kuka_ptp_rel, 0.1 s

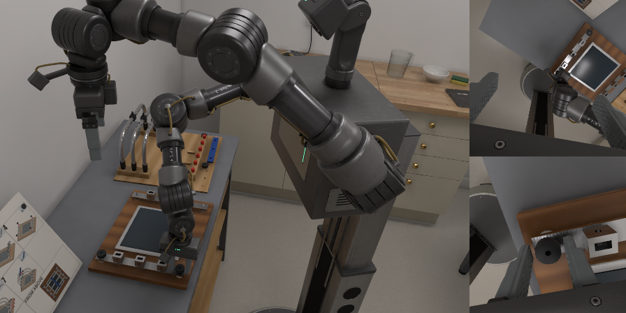R joints 78 -7 -124 85 -57 -9 -66, 424 3 50, 1 0 -100, 93 -37 1, 37. L joints 135 -13 -147 47 -83 76 130, 594 98 594, 0 0 -100, 0 -100 0, 110. Torso joints 922. Base. Camera 502 821 1054, -21 -79 -58, -98 21 7

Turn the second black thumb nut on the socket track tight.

R: PTP_REL {A1 -0.32, A2 0.25, A3 0.56, A4 -0.10, A5 -0.42, A6 -0.29, A7 -8.91}
L: PTP_REL {A1 -0.06, A2 0.06, A3 0.17, A4 0.00, A5 -0.10, A6 -0.17, A7 -0.02}
